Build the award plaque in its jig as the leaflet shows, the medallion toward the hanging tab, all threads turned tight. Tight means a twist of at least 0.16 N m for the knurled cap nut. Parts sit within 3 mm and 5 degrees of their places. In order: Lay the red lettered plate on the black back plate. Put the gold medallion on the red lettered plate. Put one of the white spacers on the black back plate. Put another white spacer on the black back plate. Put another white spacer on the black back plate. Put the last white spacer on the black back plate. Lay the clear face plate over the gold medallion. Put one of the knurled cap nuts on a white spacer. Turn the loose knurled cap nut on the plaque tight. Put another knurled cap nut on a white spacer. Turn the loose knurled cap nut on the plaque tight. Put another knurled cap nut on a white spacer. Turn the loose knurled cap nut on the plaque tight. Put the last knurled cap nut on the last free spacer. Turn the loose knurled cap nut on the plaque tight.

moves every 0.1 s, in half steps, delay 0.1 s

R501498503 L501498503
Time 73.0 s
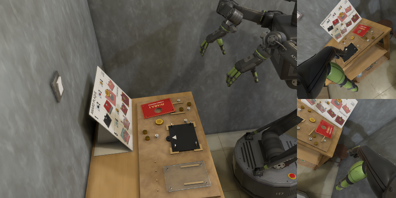C537 R569689595501600501401501510096t515488623i521606624m504606625r487607622l472604602e600652668 L584677506500600499599500490096t515512623i521394624m504394625r487393622l472396602e653661450

Lm500502500
Li498500500m500519499r500511501l500502501
R504498501 Li496500500m500544485r500542494l502524507
Li495500500m501556462r502564467l506554496
Lm502542456r503552448l507562468
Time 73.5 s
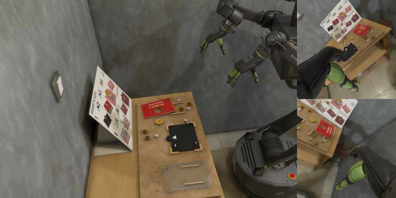C537 R569689595501600501401501510096t515488623i521606624m504606625r487607622l472604602e600652668 L584677506500600500599500490081t515512623i518394624m504438610r488436615l474421609e653661450

Li498500500m502519468r502523454l504539454
Lr501504475l502512462
Lm501501493
Lm500500495r500501497
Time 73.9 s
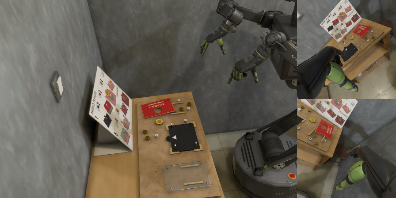C537 R569689595501600501401501510096t515488623i521606624m504606625r487607622l472604602e600652668 L584677506500600500599500490072t515512623i516395624m506457578r490460568l479461562e653661450

Rm500498500 Lr500500498l500500498
Ri498500500m500481499r500489501l500498501
Ri496500500m500456485r500458494l502476507
Ri495500500m502444462r502436467l506446496
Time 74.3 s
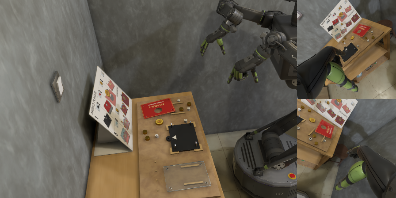C537 R569689595501600501401501510092t515488623i519606624m504585623r487591623l472598605e600652668 L584677506500600500599500490072t515512623i516395624m506456574r490460566l478461560e653661450

Rm502458456r503448447l507438468
Ri498500500m502481468r502475456l504461454
Rl502488462
Rm500498493
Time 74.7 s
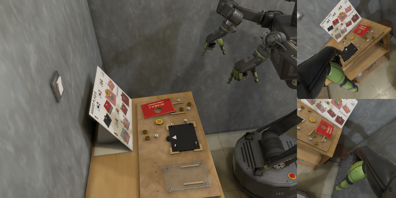C537 R569689595501600501401501510071t515488623i516605624m506544579r490539571l478539565e600652668 L584677506500600500599500490072t515512623i516395624m506456574r490460566l478461560e653661450

Rm500500495r500501495l501500494
Rr500500498l500500498
Rr500500498l500500499 L501498503
Rr500500498 L499502504502498501500
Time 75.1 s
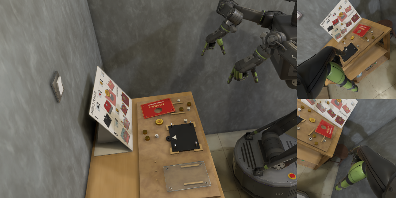C537 R569689595501600501401501510072t515488623i516605624m506544574r490539568l479539560e600652668 L584677506500600499599500490072t515512623i516395624m506456574r490460566l478461560e653661450

Rr500500498 L494506504506496500500e492516499
L492510506509496499500
Rr500501499 L489514509509496499500
L485516514509496499500
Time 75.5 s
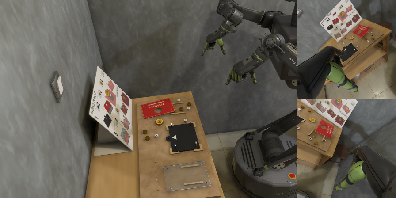C537 R569689595501600501401501510072t515488623i516605624m506544574r490540566l479539560e600652668 L582680507501600505600500493072t515512623i516395624m506456574r490460566l478461560e650665450

L484520518511498497500e481520500
L482520524511498497500e476532503
Re500496500 L480522529511498497500e467530506
Re502498501 L478522535509498497500e461524509
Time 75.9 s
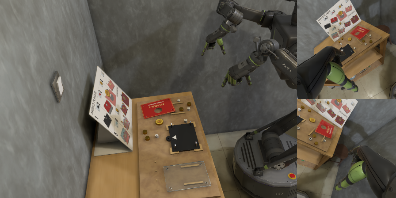C537 R569689595501600501401501510072t515488623i516605624m506544574r490540566l479539560e600651668 L578685511503599514600498495072t515512623i516395624m506456574r490460566l478461560e644671450

L476520541509500499500e457520509
L476520547507500498500e452516512
L477520551505502497500e451506514
L479520552e450500519
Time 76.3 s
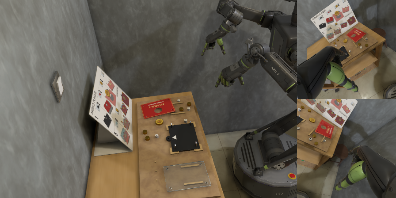C537 R569689595501600501401501510072t515488623i516605624m506544574r490540566l479539560e600651668 L572690521505598519600496494072t515512623i516395624m506456574r490460566l478461560e634674453

L481516553500504500500e449496521
L485514554496504499500e450488519
L486512550494504500500e451480522
Re500500500 L487512546493504502500e457478524
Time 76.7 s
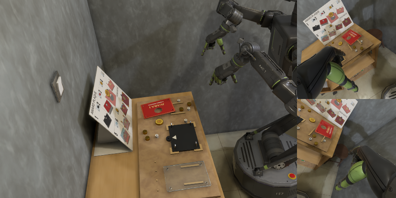C537 R569689595501600501401501510072t515488623i516605624m506544574r490540566l479539560e600651668 L568694532507598517599495491072t515512623i516395624m506456574r490460566l478461560e622672458

L488510542491502503500e461476523
L490508537490502505500e465472522
L491506529490502505500e472468522
L493504523488502505500e477466518
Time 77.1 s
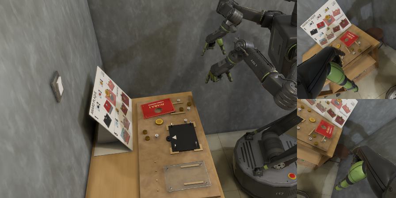C537 R569689595501600501401501510072t515488623i516605624m506544574r490540566l479539560e600651668 L564697540504599509599497490072t515512623i516395624m506456574r490460566l478461560e615666463

L494504519490500505500e479472519
L493502515490500505500e482478515
L497502510492500504500e487482515
L498500506495500503500e492486510
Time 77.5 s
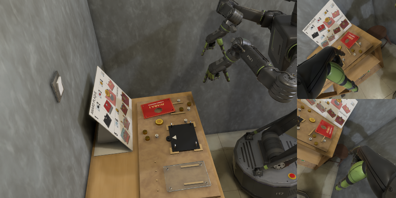C537 R569689595501600501401501510072t515488623i516605624m506544574r490540566l479539560e600651668 L563698542501600502599499489072t515512623i516395624m506456574r490460566l478461560e611661466

L499498504497500503500e496490507
Le499494502
hold
hold
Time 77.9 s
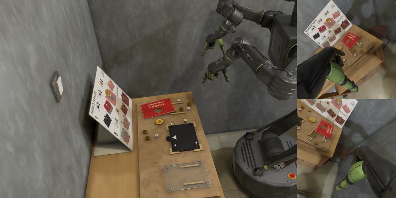C537 R569689595501600501401501510072t515488623i516605624m506544574r490540566l479539560e600651668 L562698542500600500599500489072t515512623i516395624m506456574r490460566l478461560e610659467

hold
hold
L505496504
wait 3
R501492503 L501492503
R501478503e498488499 L501478503e497480503
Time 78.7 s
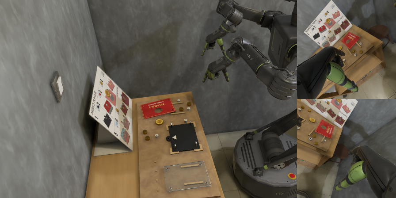C537 R569689595501600501401501510072t515488623i516605624m506544574r490540566l479539560e600651668 L562698543500600500599500489072t515512623i516395624m506456574r490460566l478461560e610659467

R504462501e498470499 L504462501e497462501
R504454501e500456500 L503452503e497452501
R502456501e500456500 L504454501e497456501
R501464503e500464500 L502464501e497462501
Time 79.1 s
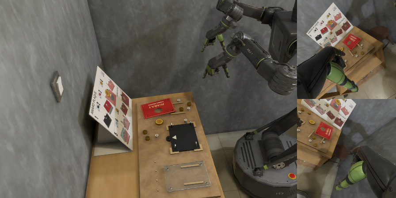C537 R569680595501600501401501510072t515488623i516605624m506544574r490540566l479539560e600642668 L562689543500600500599500489072t515512623i516395624m506456574r490460566l478461560e610650467

R503478503 L502478501
hold
hold
hold
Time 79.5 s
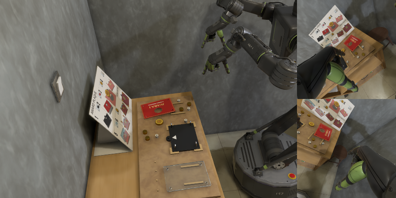C537 R569677595501600501401501510072t515488623i516605624m506544574r490540566l479539560e600640668 L562686543500600500599500489072t515512623i516395624m506456574r490460566l478461560e610647467

R502496501
hold
B502502501
B509509504
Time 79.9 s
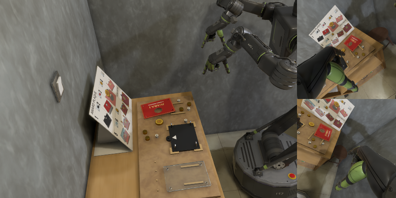C537 R569677595501600501401501510072t515488623i516605624m506544574r490540566l479539560e599640668 L562686542500600500599500490072t515512623i516395624m506456574r490460566l478461560e610647467

B518517508
B527525512
B534532515
B539538518
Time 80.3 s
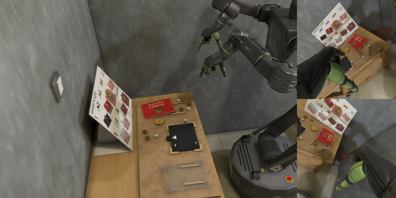C537 R557677583501600500400501507072t515488623i516605624m506544574r490540566l479539560e585640656 L552685530499600500600501493072t515512623i516395624m506456574r490460566l478461560e602647455

B543542520
B545545521
B545545521
B544543520
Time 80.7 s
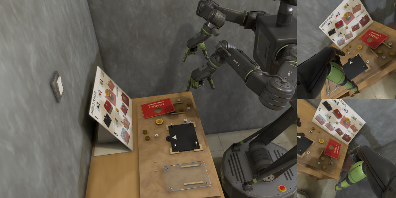C537 R536677557501600501400501500072t515488623i516605624m506544574r490540566l479539560e559640633 L534686504500600500600500499072t515512623i516395624m506456574r490460566l478461560e589647434

B541539518
B536535516
L506496508 B530529514
B523521511
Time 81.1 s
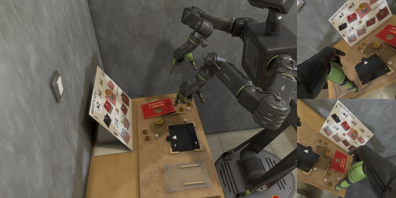C537 R519677536501600501400501495072t515488623i516605624m506544574r490540566l479539560e540640613 L521686483500600501600500504072t515512623i516395624m506456574r490460566l478461560e580647416

B514513507
hold
hold
hold
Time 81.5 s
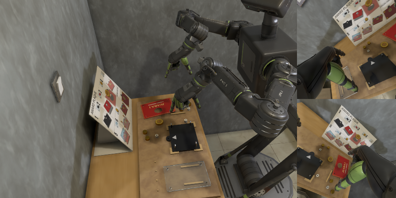C537 R517677532501600501400501494072t515488623i516605624m506544574r490540566l479539560e535640609 L518686479500600500600500505072t515512623i516395624m506456574r490460566l478461560e577647412

hold
hold
hold
hold
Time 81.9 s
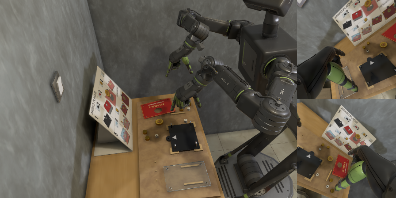C537 R516677531501600501400501494072t515488623i516605624m506544574r490540566l479539560e535640608 L518686479500600500600500505072t515512623i516395624m506456574r490460566l478461560e578647412

hold
hold
hold
hold
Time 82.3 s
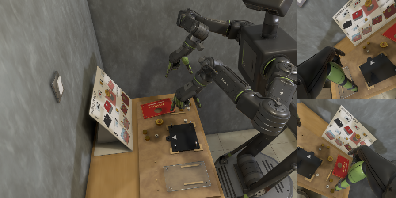C537 R517677532501600501400501494072t515488623i516605624m506544574r490540566l479539560e535640609 L519686479500600500600500505072t515512623i516395624m506456574r490460566l478461560e578647412

R503500499499500497500
R507504498497500495500
R511508497492502491500e501502504
R518512495488504486500e502502507
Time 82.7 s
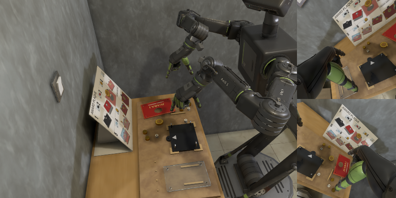C537 R518678531505600498400505495072t515488623i516605624m506544574r490540566l479539560e535640609 L518686479500600500600500505072t515512623i516395624m506456574r490460566l478461560e578647412

R524514491485504481500e502502507
R529516488483506475500e502504507
R535516484478510470500e503504511
R540516481476512463500e503506516
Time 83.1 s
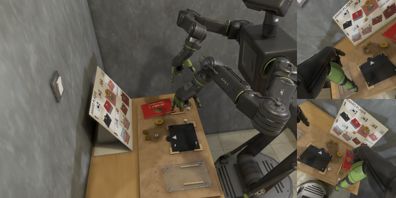C537 R525682527522596485403522498072t515488623i516605624m506544574r490540566l479539560e536641611 L518686479500600500600500505072t515512623i516395624m506456574r490460566l478461560e578647412

R545510479474516458500e503508518
R550504476469520452500e504510520
R553496473467524447500e505510523
R554484469464528442500e507510525
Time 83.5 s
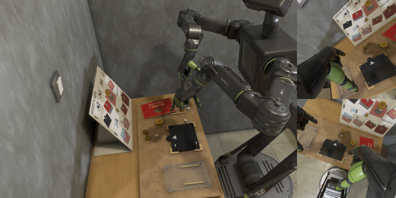C537 R536683520549577460417555504072t515488623i516605624m506544574r490540566l479539560e536642615 L518686479500600500600500505072t515512623i516395624m506456574r490460566l478461560e578647412

R551470466464534436500e507510525
R544456468462538429500e508512526
R534440467461542424500e510512528
R521424469461546420500e513508532
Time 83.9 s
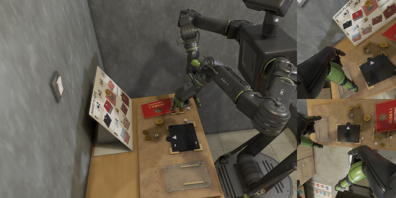C537 R546672511561531427457590502072t515488623i516605624m506544574r490540566l479539560e538644621 L518686479500600500600500505072t515512623i516395624m506456574r490460566l478461560e578647412

R502410475459550417500e514512534
R480400483459554411500e517514539
R458394493459556407500e519512540
R437398507458556402500e521514540
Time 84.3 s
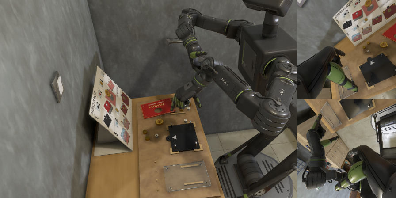C537 R540649505527474407518596479072t515488623i516606624m506544574r490540566l479539560e542646628 L518686479500600500600500505072t515512623i516395624m506456574r490460566l478461560e578647412

R417406523459556400500e522514541
R400422541460558397500e524518542
R389442558461558395500e526514538
R382466573461558395500
